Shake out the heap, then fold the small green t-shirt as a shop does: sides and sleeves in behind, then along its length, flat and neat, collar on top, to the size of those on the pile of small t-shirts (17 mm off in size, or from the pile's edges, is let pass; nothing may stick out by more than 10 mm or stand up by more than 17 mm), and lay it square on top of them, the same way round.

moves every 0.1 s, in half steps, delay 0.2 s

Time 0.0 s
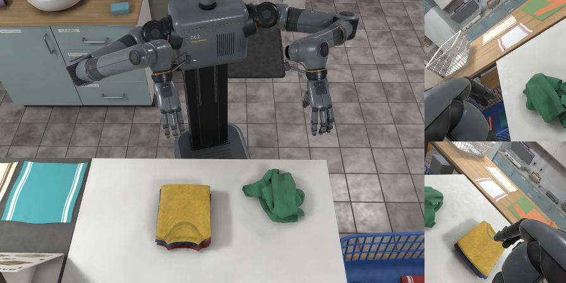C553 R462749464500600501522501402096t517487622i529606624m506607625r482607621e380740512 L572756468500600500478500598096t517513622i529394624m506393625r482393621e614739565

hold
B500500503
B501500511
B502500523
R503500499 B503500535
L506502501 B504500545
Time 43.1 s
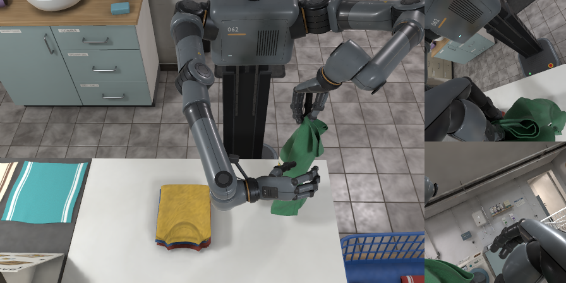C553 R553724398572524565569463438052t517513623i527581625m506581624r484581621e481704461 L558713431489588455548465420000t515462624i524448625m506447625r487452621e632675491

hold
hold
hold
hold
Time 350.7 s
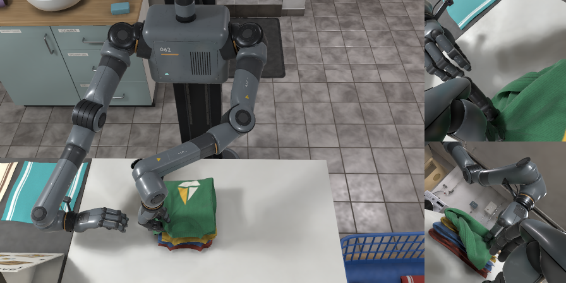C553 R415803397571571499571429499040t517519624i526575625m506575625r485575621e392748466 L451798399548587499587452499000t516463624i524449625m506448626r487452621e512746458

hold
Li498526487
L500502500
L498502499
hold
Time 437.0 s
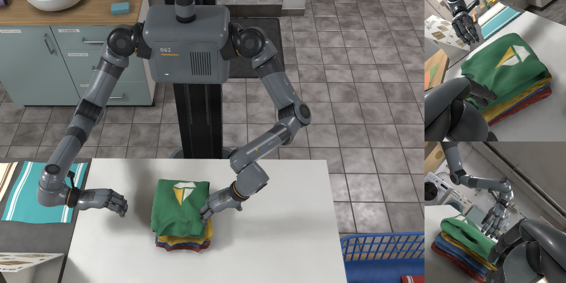C553 R416792406557582494581443492010t516533623i525560625m506560624r486561621e379774494 L499796406507600501599493514094t517507623i529397624m506396625r482395621e562766480

L508476502498506517500t500488500i499511500m500512500r501511500
L512478504499506520500t500491500i499512500m500512500r501511500
L514482503499506522500t500493500i499511500m500512500r501511500
L514484503499506522500i500501500m500501500r501506500
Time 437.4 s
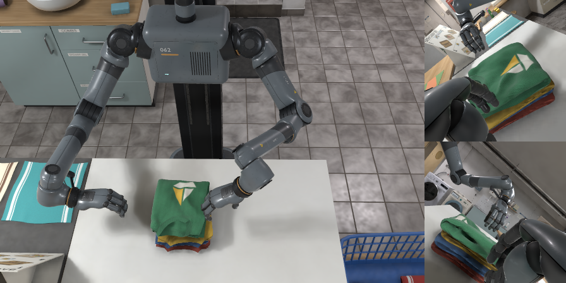C553 R416792406557582494581442492010t516533623i525560625m506560624r486561621e379774494 L499790406499600499599501512063t517490624i527412625m506411625r484410621e564766481

L514488503499506522500t501484498i500506499m500503499r500505500
L512494504498506521500t500499500i500502500m500503500r500503500
L509498505498506521500t500490498i499510499m500507499
L505500503499504522500t499507501i500500501m500503501
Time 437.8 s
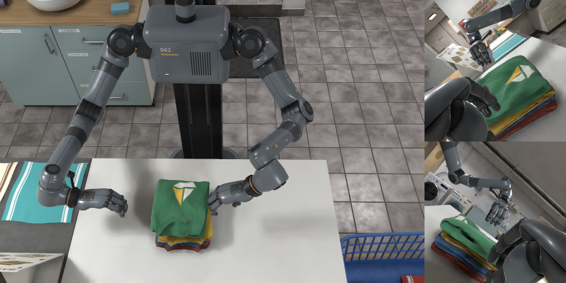C553 R416792406557582494581442492010t516533623i525560625m506560624r486561621e379774494 L502786406482598499598518508046t517482623i527420625m506419624r484420621e565768484

L503500504501504523500i500499500
L500502504499504522500
L500502504499504522500
L499504506499504522500
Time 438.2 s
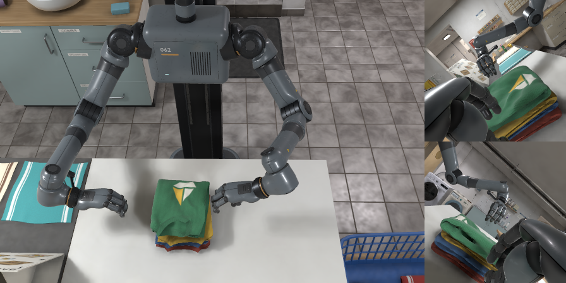C553 R416792406557582494581442492010t516533623i525560625m506560624r486561621e379774494 L503786407466594499594534504040t517480623i526425625m506424625r485422621e565771487

L497504505499504522500
L497506505499504522500
L495506504500502521500
L494506506500502518500
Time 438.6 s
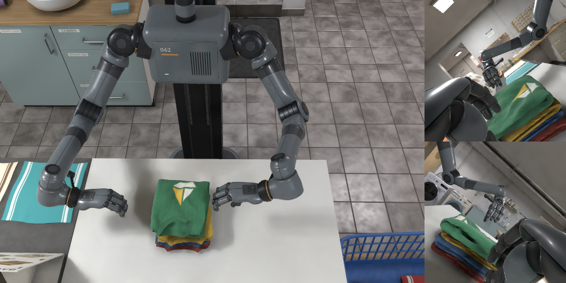C553 R416792406557582494581443492010t516533623i525560625m506560624r486561621e379774494 L502787408450587499587550501043t517483624i526423625m506423625r485422621e563775490

L495506504500502513500
L495504504501502512500
L495504504500502509500
L497502501500502504500
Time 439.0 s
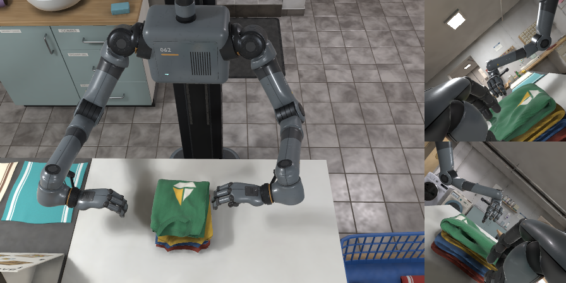C553 R416792406557582494581443492010t516533623i525560625m506560624r486561621e379774494 L500788409439579500579561500043t517483624i526423625m506423625r485422621e560777491

hold
L500500500
hold
L499500502
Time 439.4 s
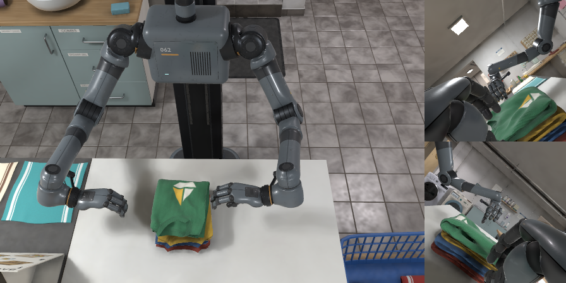C553 R416792406557582494581443492010t516533623i525560625m506560624r486561621e379774494 L500788410436577501577564499043t517483624i526423625m506423625r485422621e559778491

L496502503
L491506504
L487508507
L485508508
L479510509
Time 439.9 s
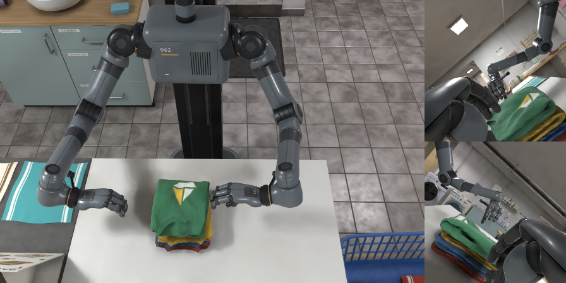C553 R416792406557582494581443492010t516533623i525560625m506560624r486561621e379774494 L499789410436577501577564499043t517483624i526423625m506423625r485422621e559779492

L476514510
L476514507
L476510507
L474510506
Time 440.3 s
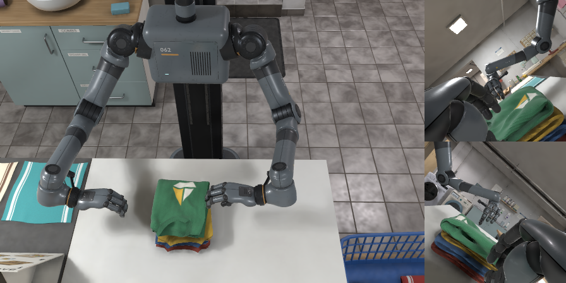C553 R416792406557582494581443492010t516533623i525560625m506560624r486561621e379774494 L494791412436577501577564499043t517483624i526423625m506423625r485422621e558780494

L474512506
L474512506
L475510505
L473506504
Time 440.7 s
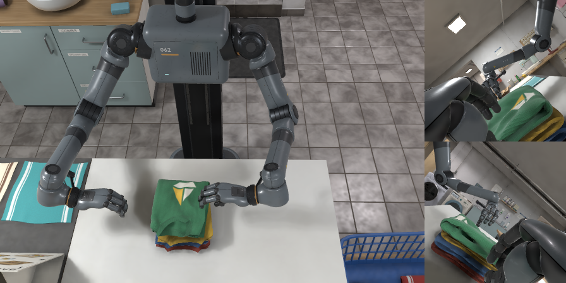C553 R416792406557582494581443492010t516533623i525560625m506560624r486561621e379774494 L489794413436577501577564499043t517483624i526423625m506423625r485422621e556782494

L472502501
L475502500
L479502500
L483500498
